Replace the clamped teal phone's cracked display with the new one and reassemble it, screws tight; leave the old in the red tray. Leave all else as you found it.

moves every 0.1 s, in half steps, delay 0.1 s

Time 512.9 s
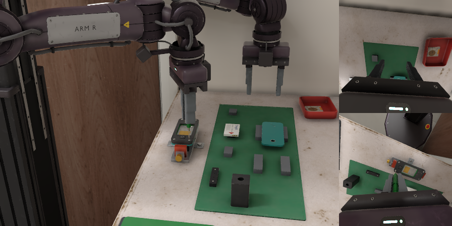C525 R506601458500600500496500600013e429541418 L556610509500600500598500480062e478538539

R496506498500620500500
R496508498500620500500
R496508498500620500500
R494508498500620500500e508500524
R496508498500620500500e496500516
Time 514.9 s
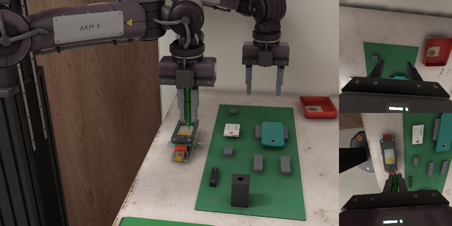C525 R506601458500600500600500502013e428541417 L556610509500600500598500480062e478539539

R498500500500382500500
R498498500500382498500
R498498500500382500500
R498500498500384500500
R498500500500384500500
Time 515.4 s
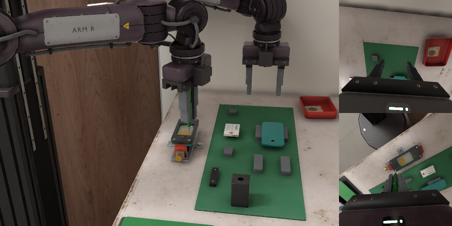C525 R506601458500600500541500591013e425541417 L556610509500600500598500480062e478539539

R498500500500382500500
R498498500500382500500
R498498500500382500500
R498500500500386500500
R498502500500400500500
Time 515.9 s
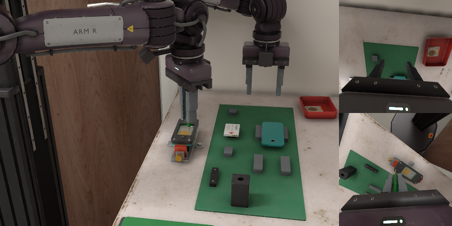C525 R506601458500600500436500577013e426541419 L556610509500600500598500480062e478539539

R498504500500420500500
R498502498500456500500
R498500498500486500500
hold
hold
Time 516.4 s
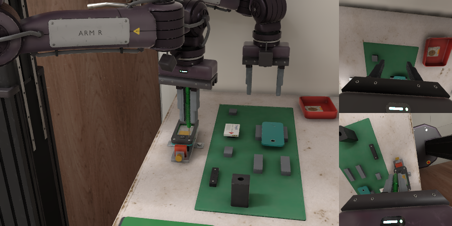C525 R506601458500600500407500537013e427541419 L556610509500600500598500480062e478539539

R498502498500552500500
R496502498500602500500
R496502498500618500500
R496502498500618500500
R496504498500620502500
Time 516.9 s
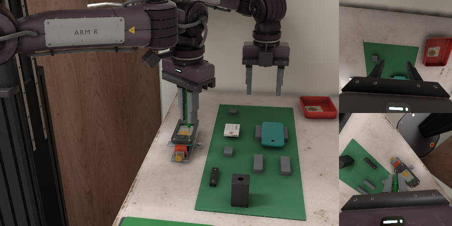C525 R506601458500600500454500589013e425541418 L556610509500600500598500480062e478539539

R496504498500620502500
R496506498500620500500
R496506498500620500500
R496508498500620502500
R496508498500620502500
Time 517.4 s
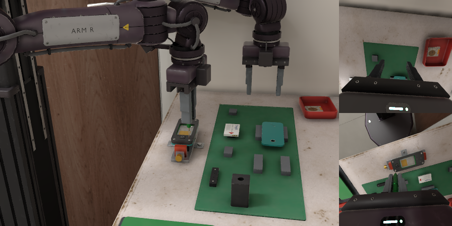C525 R506601458500600500560499580013e426541417 L556610509500600500598500480062e478538539

R494508498500620500500
R494508498500620500500
R494508498500620502500
R496508498500622502500
R496508498500622500500
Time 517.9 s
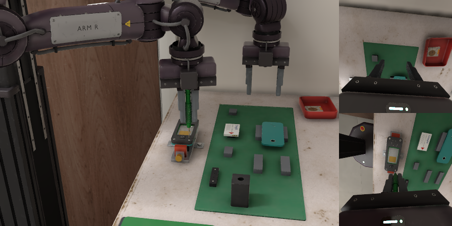C525 R506601458500600500598500481013e430541419 L556610509500600500598500480062e478538539

R494508498500620500500
R496508498500620500500e512500524
R496508498500612502500e510500524
R496508498500570500500e502500520
R494508498500526500500
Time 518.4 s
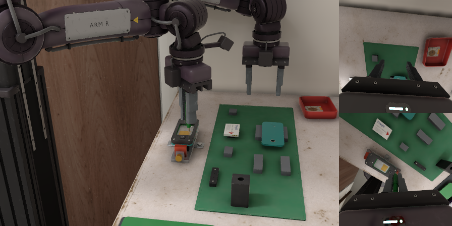C525 R506601458500600500532500405013e434541422 L556610509500600500598500480062e478538539

hold
hold
hold
R496504498
R496500498500496502500
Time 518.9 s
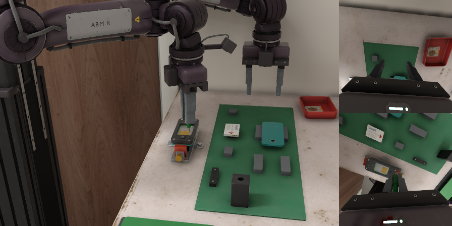C525 R506601458500600500528500404013e434541422 L556610509500600500598500480062e478538539

R498492494500474500500
R500484486500446500500
R508484470500420500500
R514492456500402500500
R518498444500394498500
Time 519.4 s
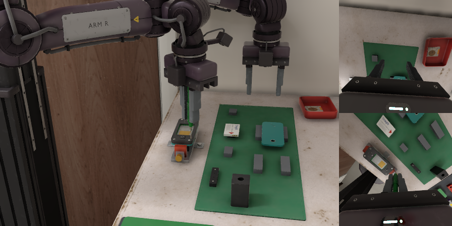C525 R508599452499600500576500435013e432541417 L556610509500600500598500480062e478538539

R522498438500394498500
R522498436500394500500
R522498438500392500500
R520500444500392500500
R518504452500392500500
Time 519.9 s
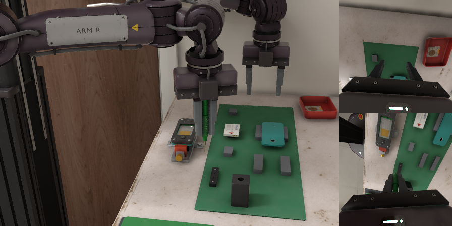C525 R514599435500600500595500531013e426541419 L556610509500600500598500480062e478538539

R512514464500392500500
R506524478500392500500
R502528490500392498500
R500528498500392498500
R498524500500392500500
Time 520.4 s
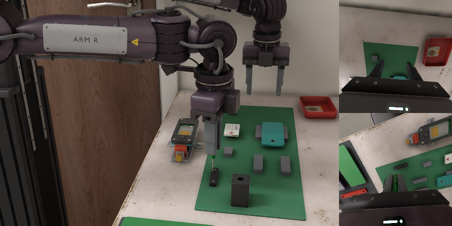C525 R516605430500600500521500598013e426541421 L556610509500600500598500480062e478538539

R498518500500396500500
R500512500502412500500
R498508500500432500500
R498504502500462500500
R498504500
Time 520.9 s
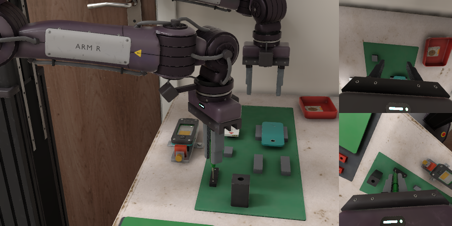C525 R516609430500600500451500587013e428541419 L556610509500600500598500480062e478538539

hold
hold
R498500500500500500500
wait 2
R498496500
R498492500
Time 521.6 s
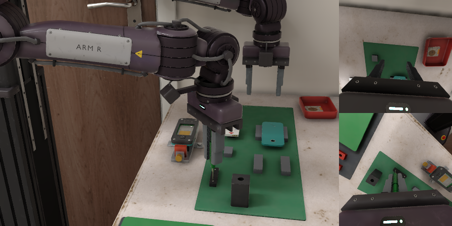C525 R516609430500600500451500587013e428541419 L556610509500600500598500480062e478538539

R498488498
R498488498
R498488500
R498486502500496500500
R498476502500472500500
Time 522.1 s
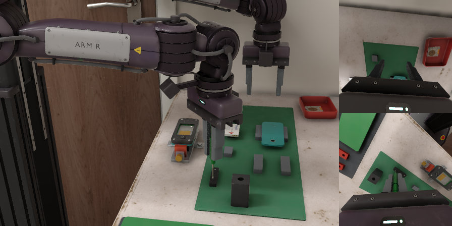C525 R516606430500600500450500587013e428541420 L556610509500600500598500480062e478538539

R498468504500444500500
R496468520500418500500
R494474542500400500500
R492484562500394500500
R490494574500392500500
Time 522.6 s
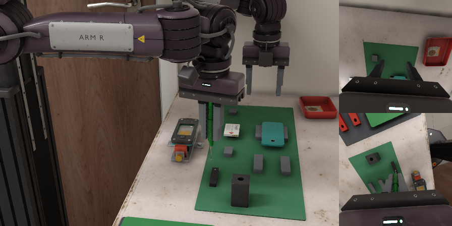C525 R515599438500600500403500525013e430541424 L556610509500600500598500480062e478538539

R490500578500392500500
R490500580502392500500
R490498580502394500500
R490498578500394500500
R490498572500392500500
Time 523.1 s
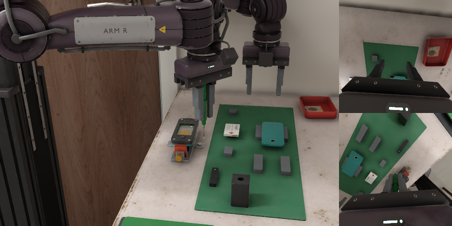C525 R513599460500600499429500429013e439541426 L556610509500600500598500480062e478538539

R490498566502392500500e534496516
R490500560502392502500e522496512
R492500552500392500500e522496510
R494498544502392500500e524496508
R494498536502392500500e520496508
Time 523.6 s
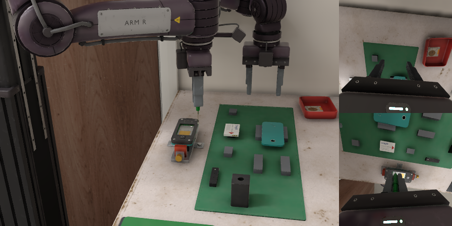C525 R512599476500600500525500403013e446540429 L556610509500600500598500480062e478538539

R494498532502392500500e518498506
R496500524500396498500e518498504
R496502514500410500500e518498502
R496504506500430500500e516496498
R498502502502462500500
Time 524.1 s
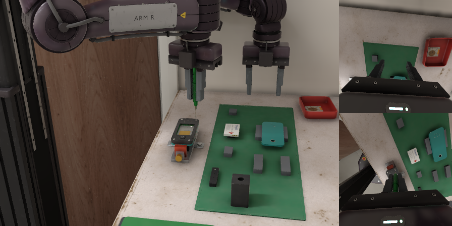C525 R511600482500600500591500458013e450539430 L556610509500600500598500480062e478538539

R498504500
hold
R498500498500500500500
hold
hold
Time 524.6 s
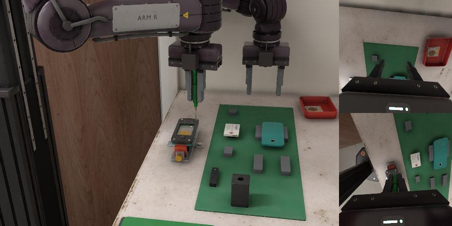C525 R511601482500600500593500463013e451539429 L556610509500600500598500480062e478538539

hold
hold
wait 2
R498500498
R498502498
hold
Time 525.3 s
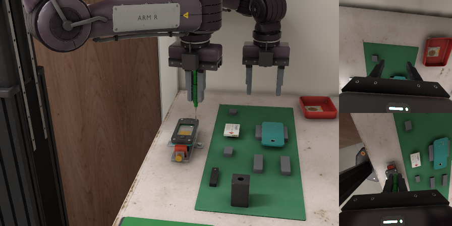C525 R511601482500600500593500463013e451539429 L556610509500600500598500480062e478538539

hold
hold
hold
R496502500
hold
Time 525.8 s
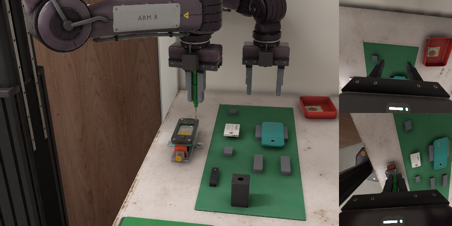C525 R511601482500600500593500463013e452539429 L556610509500600500598500480062e478538539

hold
R498502498
hold
R498498498
R496496498
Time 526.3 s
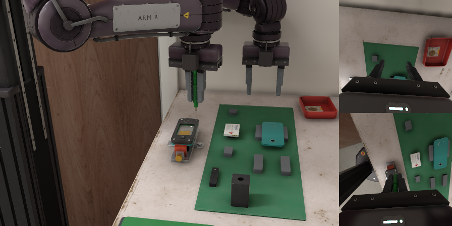C525 R511601482500600500593500463013e451539429 L556610509500600500598500480062e478538539

R498498500
R498502500
hold
hold
R498498498
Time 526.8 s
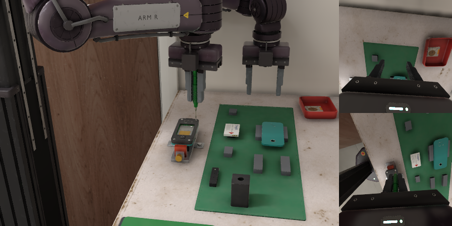C525 R511601482500600500593500463013e452539429 L556610509500600500598500480062e478538539

R498496498
R498498498
R498502498
hold
hold
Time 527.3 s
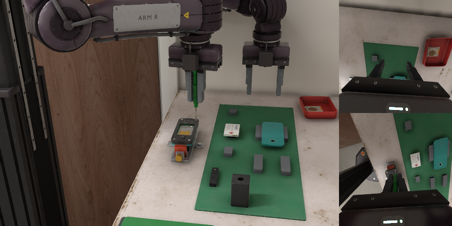C525 R511601482500600500593500463013e452539429 L556610509500600500598500480062e478538539

hold
R496498498
R496496498
R498498498
R498502500
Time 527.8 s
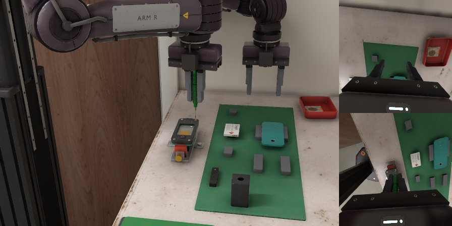C525 R511601482500600500593500463013e451539429 L556610509500600500598500480062e478538539

hold
hold
hold
R498498498
R498496498
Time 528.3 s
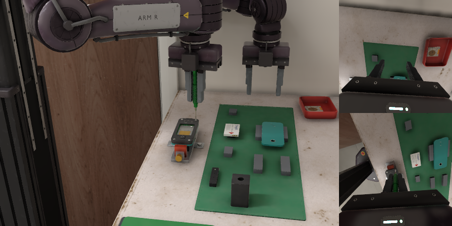C525 R511601482500600500593500463013e451539429 L556610509500600500598500480062e478538539

R498498498
R498502500
hold
hold
hold
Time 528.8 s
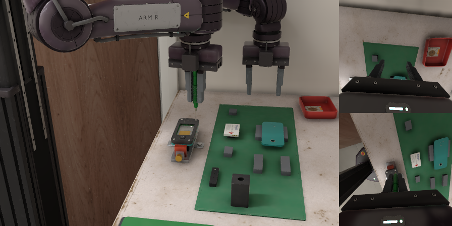C525 R511601482500600500593500463013e452539429 L556610509500600500598500480062e478538539

hold
R496500498
hold
R498500498
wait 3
R498500498500508500500
R498500498500550500500
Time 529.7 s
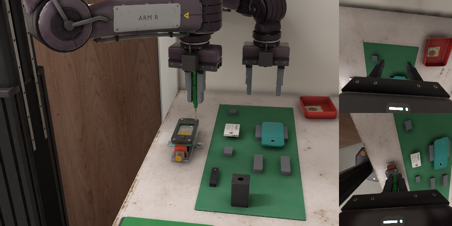C525 R511601482500600500593500463013e452539429 L556610509500600500598500480062e478538539

R496502498500594498500
R496502498500614498500
R496502498500618500500
R498504498500620500500
R498504498500618500500
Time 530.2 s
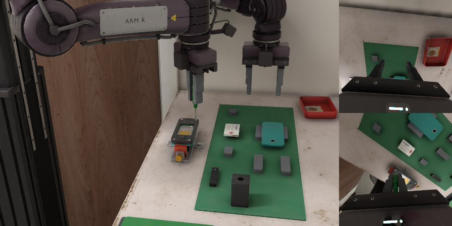C525 R511601482500600500526500404013e444540427 L556610509500600500598500480062e478538539

R496504498500618500500
R496504498500620500500
R498504498500620500500
R498504498500618502500
R498504498500618502500
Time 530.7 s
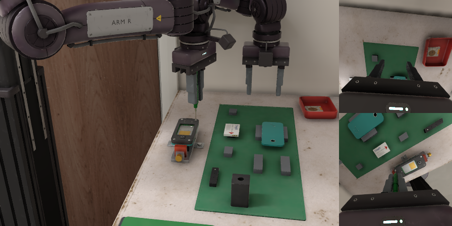C525 R511601482500600500424500435013e440541426 L556610509500600500598500480062e478538539

R496504498500618500500
R496504498500618500500
R496504498500620500500
R496504498498618500500
R498504498500618502500
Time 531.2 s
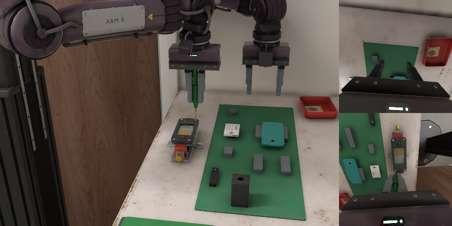C525 R511601482500600500409500540013e440541426 L556610509500600500598500480062e478538539

R498504498500618502500
R496504498500620500500e510498522
R496504498500620500500
R496504498500618500500
R496504498500618502500
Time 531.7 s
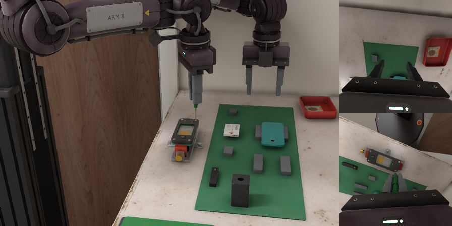C525 R511601482500600500497500600013e442540431 L556610509500600500598500480062e478538539

R496504498500618502500e506496522
R496504498500620500500e500498512
R496504498500620500500e498500508
R496504498500618500500e498500506
R496504498500618500500e498500504
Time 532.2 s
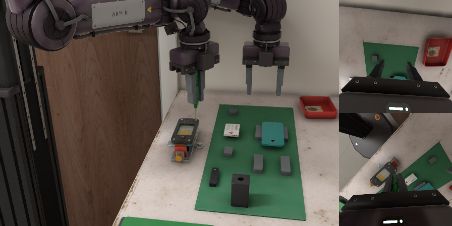C525 R511601482500600500589500546013e443540434 L556610509500600500598500480062e478538539

R496504498500620500500e498500506
R496504498500620500500e498500506
R496504498500618500500e498500502
R496504498502618500500e498500504
R498504498502620500500e498500506
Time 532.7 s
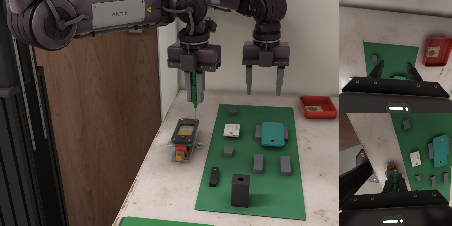C525 R511601482501600500580499440013e443540434 L556610509500600500598500480062e478539539

R498504498500608502500e500498504
R498500498500552502500
R498496498500486500500
R498494498500432500500
R500494498500398500500
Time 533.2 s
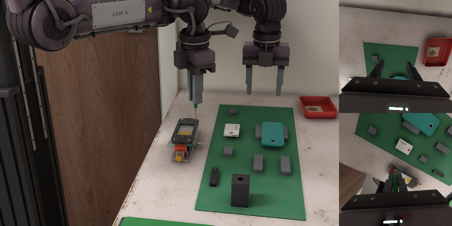C525 R511601482500600500548500412013e443540431 L556610509500600500598500480062e478538539

R500498500500384500500
R498500500502382498500
R498498500502384500500
R498498498500384500500
R498498498500382500500
